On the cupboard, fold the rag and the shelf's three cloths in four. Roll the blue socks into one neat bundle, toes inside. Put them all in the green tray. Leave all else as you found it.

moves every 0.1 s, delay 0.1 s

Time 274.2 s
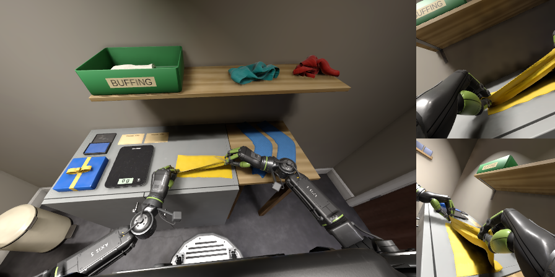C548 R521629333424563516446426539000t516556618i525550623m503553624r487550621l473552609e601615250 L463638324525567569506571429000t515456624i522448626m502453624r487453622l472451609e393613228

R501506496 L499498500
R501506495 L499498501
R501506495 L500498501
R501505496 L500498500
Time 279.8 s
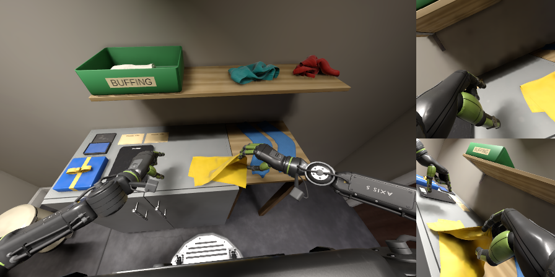C548 R536613326449581529442443558035t515521624i521572625m504572625r487572621l472575609e630565253 L453618322528589536508535407051t515499626i515408628m506457573r490460566l479461559e377594242

R493478503501495499500e500488509 L499491504496504491500t500500499i500493498m500500501r500499500l500500501
R493476504501494499500e499492508 L499491504496503490500t500495499i500497497m500500501r500500501l500500501
R492473504502493499500e499495507 L499489505495503488500t500495499r500500501
R491471504502493499500 L500489505495504487500t500498500i500502498
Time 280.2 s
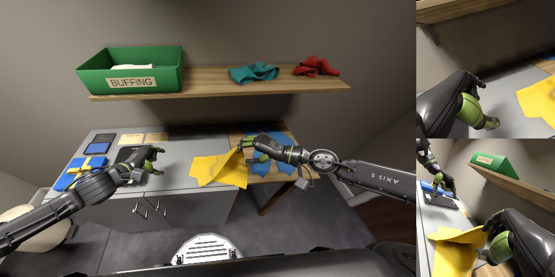C548 R533603327448581526436443552035t515521624i521572625m504572625r487572621l472575609e630560257 L454614324544586528508527404047t515495625i515410627m506457574r490460566l479461560e373587242

R491472503501493499500 L500490504495503488500t500497499i500508499
R491473503501494499500 L500491503496502489500t500497500i500511500
R491475502502494499500 L501491502496502489500i500505500
R491475502502494499500 L501493500497501490500t500496500i500503500
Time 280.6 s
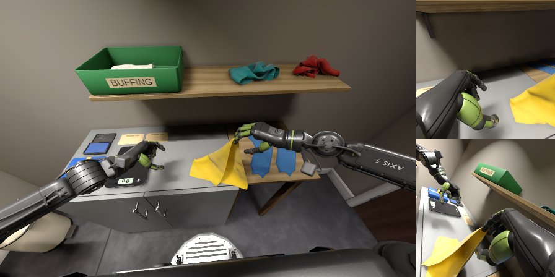C548 R529593328447582523431443545035t515521624i521572625m504572625r487572621l472575609e630559260 L454611325558579520508520402039t515491624i516417625m506457574r490460566l479461560e371581242

R491475501501494500500 L503494499497500490500i500504500
R490473501501494500500 L504494499497500490500t500497500
R488472501501494500500 L505494500498501490500t500496500
R488471502502494500500 L506494499498501490500t500494499i500507499m500500499r500500499l500500499
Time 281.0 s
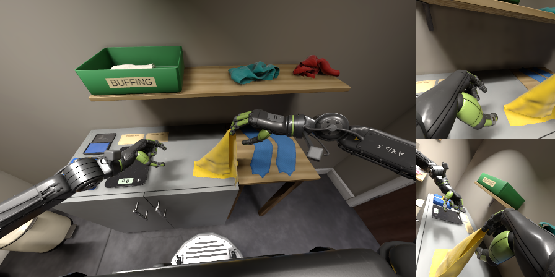C548 R525582329446582519427443537035t515521624i521572625m504572625r487572621l472575609e628560266 L456607325570570516510513401033t515487624i516422625m506457574r490460566l479461560e370579241

R487470501502494499500 L507494499497500489500t501487498i501513498m500500497r500500497l500500497
R487469500502494499500 L507494499497500489500t500499500i500501500m500499500r499500500l501500500
R487470500501494500500 L508494499498500489500t499501501i499495501m500500501r500500501l500500501
R487471500501494500500 L508495498498500490500i499494501
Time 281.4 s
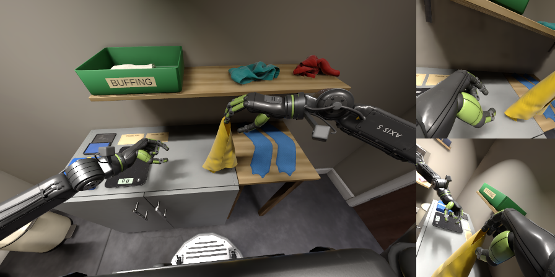C548 R519567329445582516423443527035t515521624i521572625m504572625r487572621l472575609e625559274 L460604325581557513511507401022t516480624i516429625m506456573r490460565l479461559e370580241

R488473501502495500500 L508495498498500491500t499499500i499500500
R489474500502495500500 L507495498498500491500t500496499i500505499
R490477499501495500500 L507496499498500492500t500498500i500502500
R492480500501496500500 L506496499499500494500t500496500i500503500
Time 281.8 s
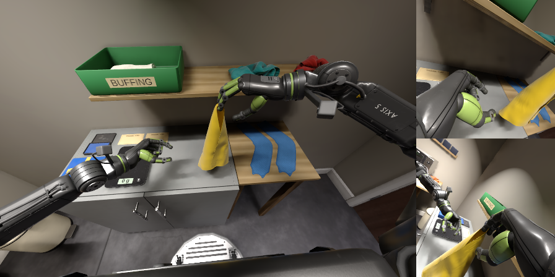C548 R513556329444582512420443519035t515521624i521572625m504572625r487572621l472575609e620558283 L464602324589545511512502401021t515479624i515428625m506457574r490460566l478461559e371582240

R493483500501497500500 L505497498499500495500t500499500i500501500
R495488499 L504497498499500496500t501495499i501506499
R497492499500499500500 L503498498500500497500t500500501i500501500
Lt500496500i500504500
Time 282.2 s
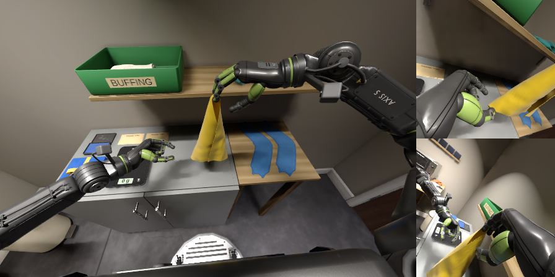C548 R511550330444582511420443516035t515521624i521572625m504572625r487572621l472575609e617556288 L466601324592539511512499401016t515475624i516431625m506457574r490460566l478461559e372584241

R500498499 Lt500502501i499498501
Lt500502500
hold
hold
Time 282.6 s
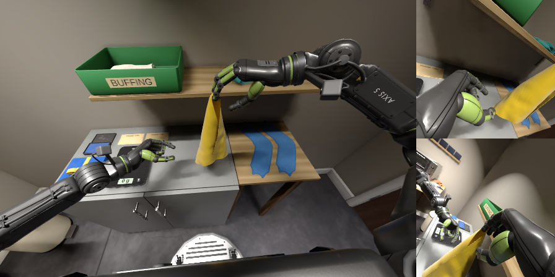C548 R510549330444582511420443516035t515521624i521572625m504572625r487572621l472575609e616555289 L466601324592538511512500401018t515477625i515430626m506457574r490460566l478461559e372585240

hold
R500499498
L501498498
R501499498
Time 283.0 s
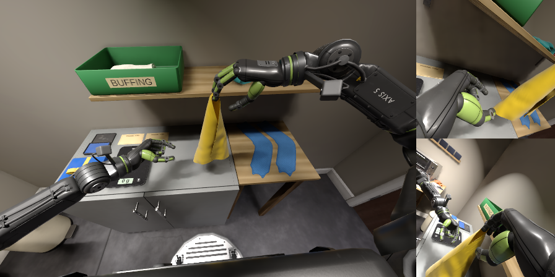C548 R510549330444582511420443516035t515521624i521572625m504572625r487572621l472575609e616555289 L466601324592538511512500401019t515477624i515430626m506457574r490460566l478461559e372585240

hold
hold
hold
hold
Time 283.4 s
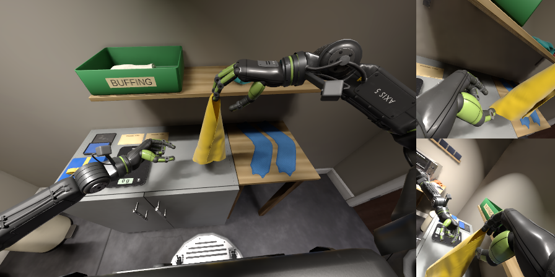C548 R510549329444582511420443516035t515521624i521572625m504572625r487572621l472575609e616555288 L466601324592538511512500401019t515477624i515430626m506457574r490460566l478461559e372585240

hold
hold
hold
hold
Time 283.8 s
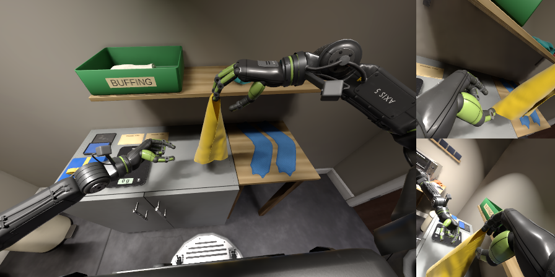C548 R510549329444582511420443516035t515521624i521572625m504572625r487572621l472575609e616555288 L466601324592538511512500401019t515477624i515430626m506457574r490460566l478461559e372585240

hold
hold
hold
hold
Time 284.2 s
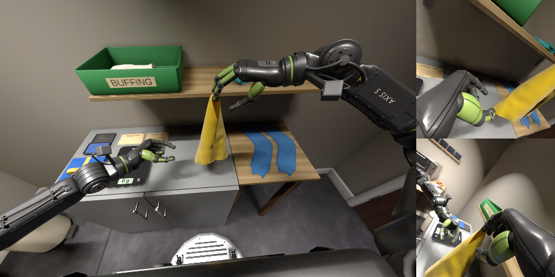C548 R510549329444582511420443516035t515521624i521572625m504572625r487572621l472575609e616555288 L466601324592538511512500401019t515477624i515430626m506457574r490460566l478461559e372585240

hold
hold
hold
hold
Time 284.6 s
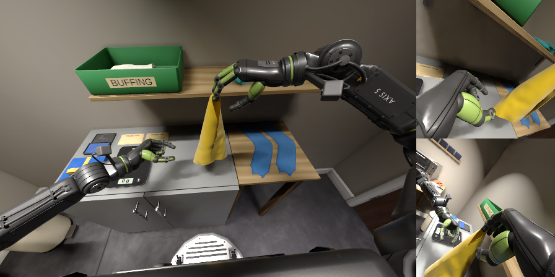C548 R510549329444582511420443516035t515521624i521572625m504572625r487572621l472575609e616555288 L466601324592538511512500401019t515477624i515430626m506457574r490460566l478461559e372585240

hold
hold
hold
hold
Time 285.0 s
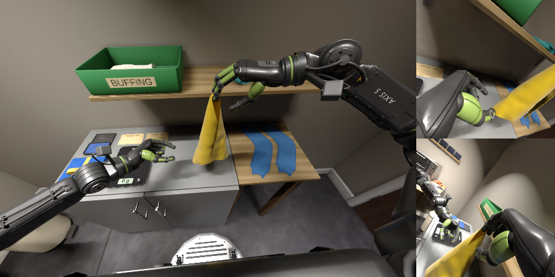C548 R510549329444582511420443516035t515521624i521572625m504572625r487572621l472575609e616555288 L466601324592538511512500401019t515477624i515430626m506457574r490460566l478461559e372585240

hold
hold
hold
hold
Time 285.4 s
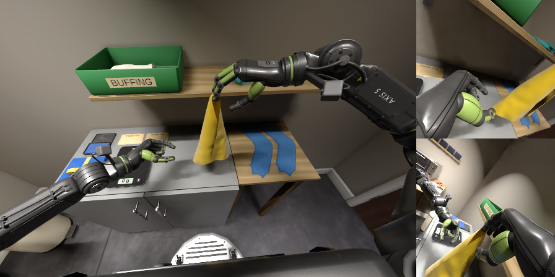C548 R510549329444582511420443516035t515521624i521572625m504572625r487572621l472575609e616555288 L466601324592538511512500401019t515477624i515430626m506457574r490460566l478461559e372585240

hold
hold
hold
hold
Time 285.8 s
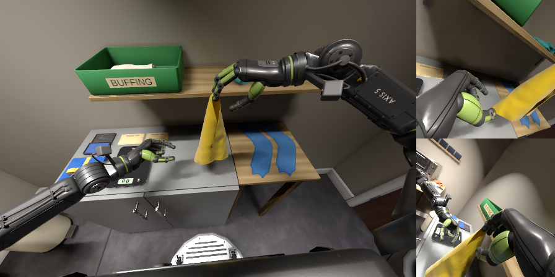C548 R510549329444582511420443516035t515521624i521572625m504572625r487572621l472575609e616555288 L466601324592538511512500401019t515477624i515430626m506457574r490460566l478461559e372585240

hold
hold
R500496499 L500500499500500499500
R500492499 L500501499500501497500
R500487499 L499502500501501494500
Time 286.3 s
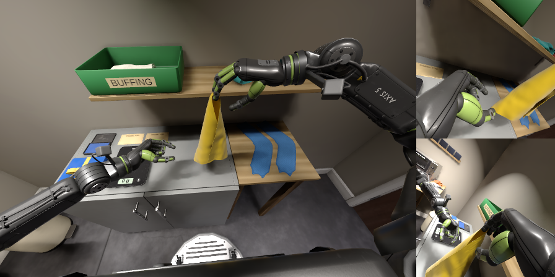C548 R510549329444582511420443516035t515521624i521572625m504572625r487572621l472575609e616555289 L466601324592537511512500401019t515477624i515430626m506457574r490460566l478461559e372585240

R500483499 L498502500501501492500
R500479499 L498504500501501490500
R500476499 L498504501502501488500
R500474499 L497504501502501488500
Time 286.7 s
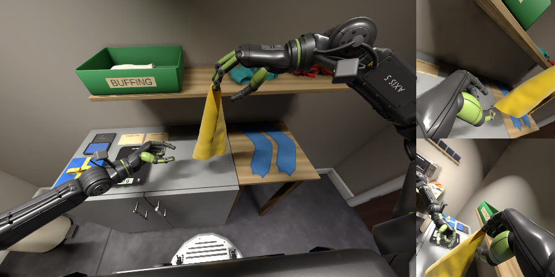C548 R510541329444582510420443516035t515521624i521572625m504572625r487572621l472575609e615552290 L466602324597524509510499400019t515477624i515430626m506457574r490460566l478461559e371583241

R500473499 L496504501501501488500
R500474499 L497505500501501488500
R501475499 L498505500501501488500
R501478499 L499504500501501489500
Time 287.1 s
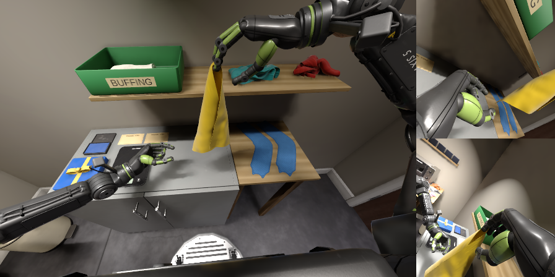C548 R510529329444582510420443515035t515521624i521572625m504572625r487572621l472575609e612547293 L464604325599505509509500400019t515477624i515430626m506457574r490460566l478461559e370578246

R500481499 L499503500501501491500
R500486499 L499502500501500494500
R501491499 L500501499501500496500
R501495498
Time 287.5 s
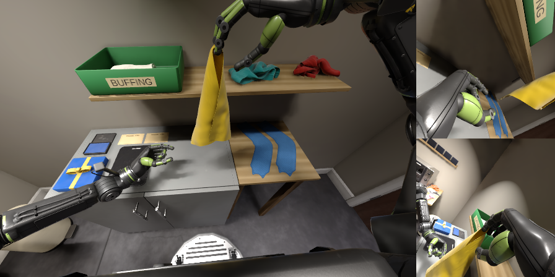C548 R510522329444582510420443515035t515521624i521572625m504572625r487572621l472575609e610543295 L463605326599493508508500400019t515477624i515430626m506457574r490460566l478461559e372581248

hold
hold
hold
hold
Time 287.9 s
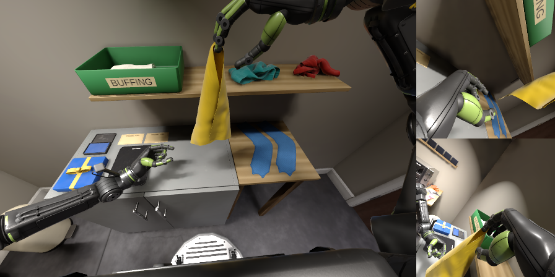C548 R510522329443582510420443515035t515521624i521572625m504572625r487572621l472575609e610543295 L463605325599491508508500400019t515477624i515430626m506457574r490460566l478461559e372581248

R500499499
hold
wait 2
L502499502500500499500
L504498505
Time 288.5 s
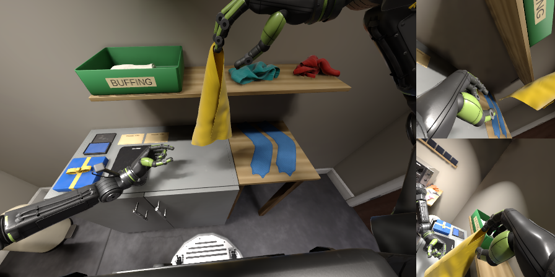C548 R510522329443582510420443515035t515521624i521572625m504572625r487572621l472575609e610543295 L463605325599492508508500400019t515477624i515430626m506457574r490460566l478461559e372581248

L508498508500500498500
L510498511500500497500
L512497514500500497500
L512497515500500497500
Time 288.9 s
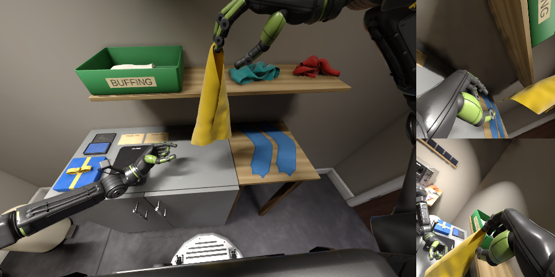C548 R510522329443582510420443515035t515521624i521572625m504572625r487572621l472575609e610543295 L466605329599488508508500400019t515477624i515430626m506457574r490460566l478461559e374584252

L512498514500500497500
L511498512501500497500
L508498509
L505498505500499499500
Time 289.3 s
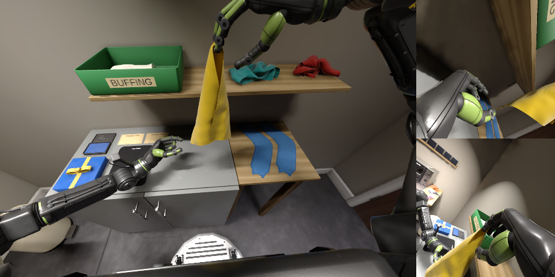C548 R510522329443582510420443515035t515521624i521572625m504572625r487572621l472575609e609543295 L471604336598483507508500400019t515477624i515430626m506457574r490460566l478461559e379589257

L502499502
hold
hold
L503499499
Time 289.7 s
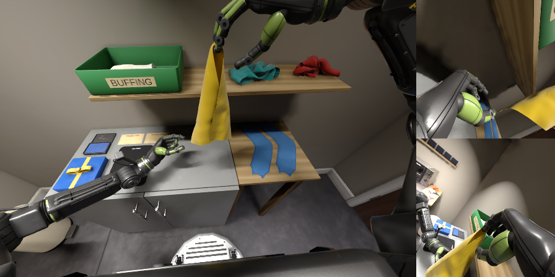C548 R510522329443582510420442515035t515521624i521572625m504572625r487572621l472575609e609543295 L472604338598483508508500400019t515477624i515430626m506457574r490460566l478461559e380590258

L506498499500499500500
L511498498500497500500
L514498498500496500500
L517498498500495500500
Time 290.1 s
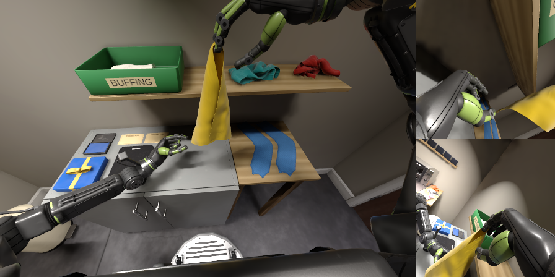C548 R510522329443582510420443515035t515521624i521572625m504572625r487572621l472575609e610543295 L475603338598483510511500401019t515477624i515430626m506457574r490460566l478461559e382593258

L519498498500494500500
L518498497500495499500
L515498498500496499500
L511498499500497500500
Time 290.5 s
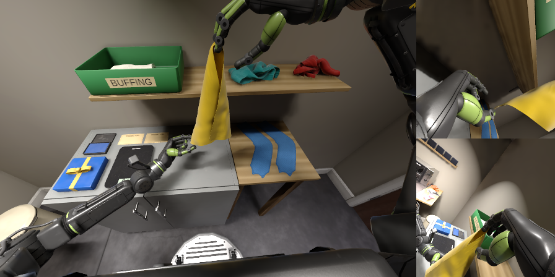C548 R510522329443582510420442515035t515521624i521572625m504572625r487572621l472575609e609543295 L483603337597482518518500402019t515477624i515430626m506457574r490460566l478461559e390606252

L507499498500497500500
L503499498
L501499499
hold
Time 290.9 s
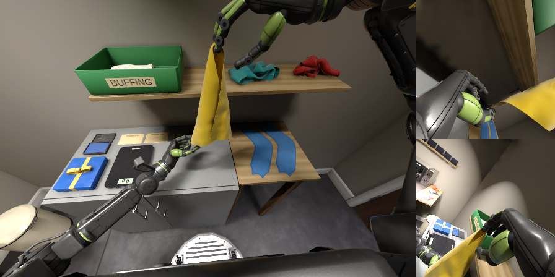C548 R510522329443582510420442515035t515521624i521572625m504572625r487572621l472575609e609543295 L486603337596482522522500402019t515477624i515430626m506457574r490460566l478461559e397614247

hold
hold
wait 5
L500499499
L502499499
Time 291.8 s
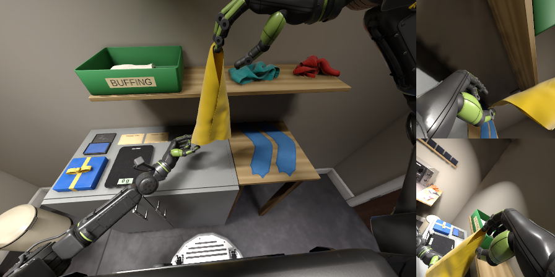C548 R510522329443582510420442515035t515521624i521572625m504572625r487572621l472575609e609543295 L486603337596482522522500402019t515477624i515430626m506457574r490460566l478461559e398615247

L504499499501499498500
L507499500501498496500
L510499501501497496500
L511499500501497496500
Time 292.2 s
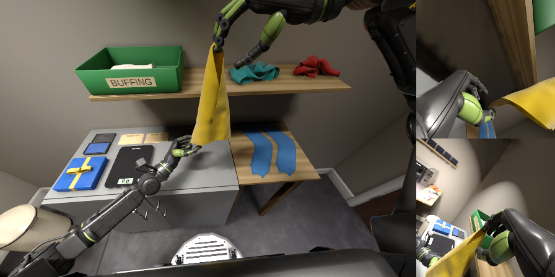C548 R510522329443582510420442515035t515521624i521572625m504572625r487572621l472575609e609543295 L488603338595479523523500403019t515477624i515430626m506457574r490460566l478461559e400617247

L511499500501497496500
L508499500501497497500
L505499500501498498500
L502499499
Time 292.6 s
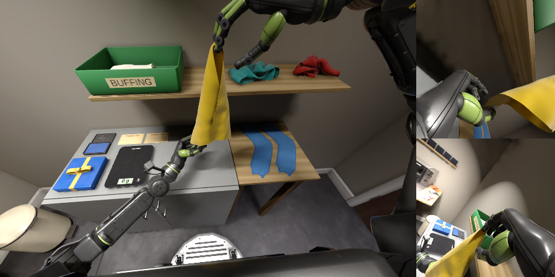C548 R510522329443582510420442515035t515521624i521572625m504572625r487572621l472575609e609543295 L492603338593474526527500404019t515477624i515430626m506457574r490460566l478461559e408622245

L501498499501500499500
hold
L499499499
hold
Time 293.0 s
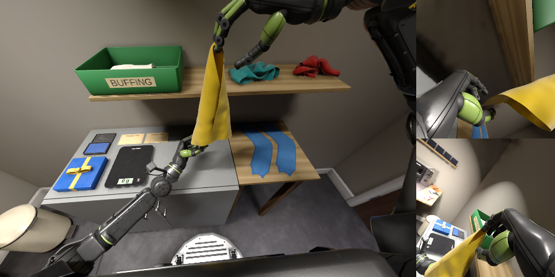C548 R510522329443582510420442515035t515521624i521572625m504572625r487572621l472575609e609543295 L493602339592472527528501404019t515477624i515430626m506457574r490460566l478461559e409622246

hold
Lt500494500i500506500
hold
Lt500495500i500507500
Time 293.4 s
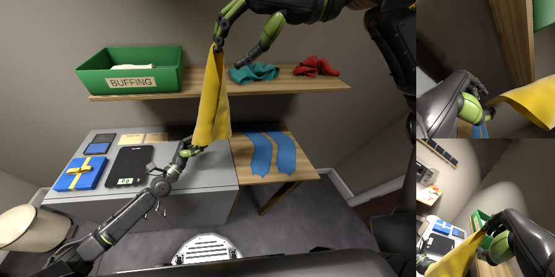C548 R510522329443582510420442515035t515521624i521572625m504572625r487572621l472575609e609543295 L493603338592472527528500404017t515476624i515431626m506457574r490460566l478461559e409622246

Lt500496500i500507500
Lt500496500i501507500
Lt500496500i501507500
Lt500496500i501507500
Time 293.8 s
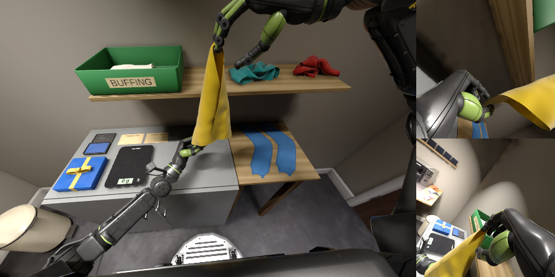C548 R510522329443582510420442515035t515521624i521572625m504572625r487572621l472575609e609543295 L493603338592472527528500404005t515469624i516441626m506457574r490460566l478461559e409622246

Lt500495500i501507499
Lt500495500
Lt500495500i501506498
Lt499495500
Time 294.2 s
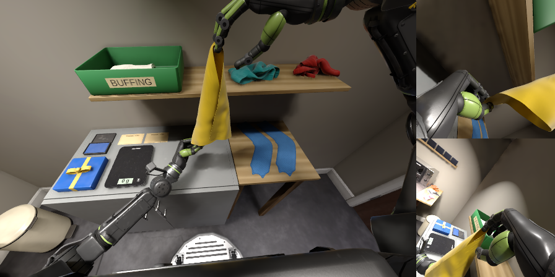C548 R510522329443582510420442515035t515521624i521572625m504572625r487572621l472575609e609543295 L493603338592472527528500404000t515464625i517448625m506457574r490460566l478461559e409622246

Lt499494500i500504499
Lt500492499
Lt500491499
Lt502484494i503513495m500500499r500500499l501500499
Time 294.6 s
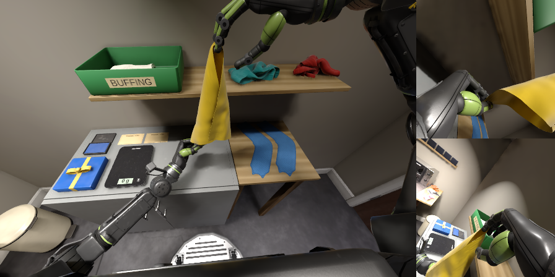C548 R510522329443582510420442515035t515521624i521572625m504572625r487572621l472575609e609543295 L493603338592472527528500404000t514462626i516448626m506457574r490460566l478461559e409622246

Lt503471487i505527487m500500497r500500497l501500497
Lt505462479i507537479
Lm500500497r500500497l501500497
Lm500500497r500500497
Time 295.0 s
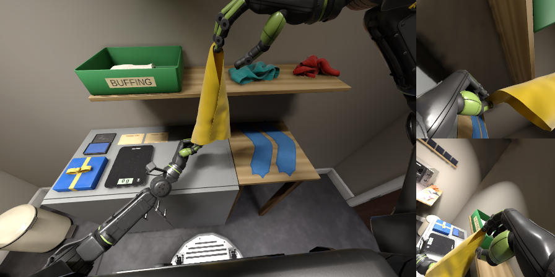C548 R510522329443582510420442515035t515521624i521572625m504572625r487572621l472575609e609543295 L493603338592472527528500404000t515461626i517448626m506457571r490460563l479461557e409622246

Lm500500497r500500497l501499498
Lm500500497r500500497l500500498
Lm500500497l500500498
Lm500500497r500499497l500500498
Lm500500497l500499498
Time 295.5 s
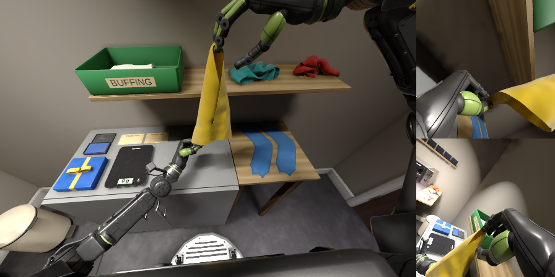C548 R510522329443582510420442515035t515521624i521572625m504572625r487572621l472575609e609543295 L493603338592472527528500404000t515462626i517449626m506457567r491460559l479461554e409622246

Lm500499498
Lm500499498r499499499l500499499
Lm500499499l500499499
Lr499499499
